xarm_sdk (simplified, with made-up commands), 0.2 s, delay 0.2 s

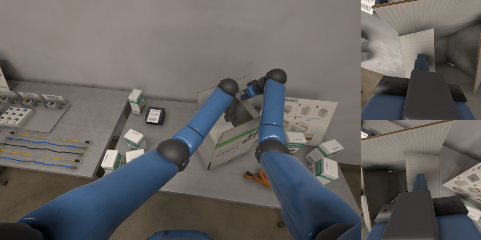R 745 -330 361, 43 21 -88, 45 -89 1, 0. L 657 -165 360, 37 3 -93, 9 -100 0, 0. Base. Head 0 52. Camera 102 1 976, 62 0 -78, 0 -100 0
right.set_servo_cartesian([744.6, -330.2, 361.2, 179.7, -28.8, 26.8])
right.set_gripper_position(0)
left.set_servo_cartesian([656.6, -165.3, 360.4, 179.8, -22.0, 5.0])
left.set_gripper_position(0)
base.move(0.0, 0.0, 0.0)
head.move(0.0, 51.6)

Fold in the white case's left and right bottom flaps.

right.set_servo_cartesian([747.9, -335.9, 304.9, 180.2, -28.2, 26.7])
right.set_gripper_position(3)
left.set_servo_cartesian([656.2, -157.5, 307.4, 179.9, -21.7, 5.0])
left.set_gripper_position(2)
